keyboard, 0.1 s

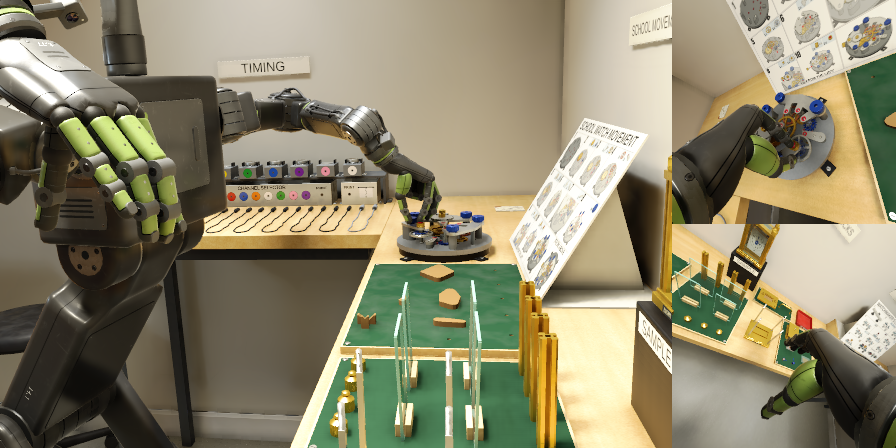R -181 90 471, 0 100 0, 93 0 -36, 96, tips 15 -12 123, 21 106 124, 4 106 125, -13 107 122, -28 104 102. L 157 273 1282, 3 100 -1, -97 3 -26, 19, tips 15 -26 125, 21 -50 125, 4 -72 126, -9 -38 59, -21 -37 55. Base. Camera 344, -1 21 98, 100 5 0

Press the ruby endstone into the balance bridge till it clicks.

L> z4 index -1 0 -1
